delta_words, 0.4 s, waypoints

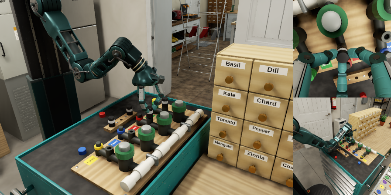R -7 417 797, 8 99 -14, -99 6 -14, 18, tips 0 -18 152, 17 10 152, -12 7 151. Base. Camera 504, -2 42 91, 100 4 0

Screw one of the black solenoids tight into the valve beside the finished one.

R right 1 cw 1 close 15t500515492i482488488m515491490 B500500500
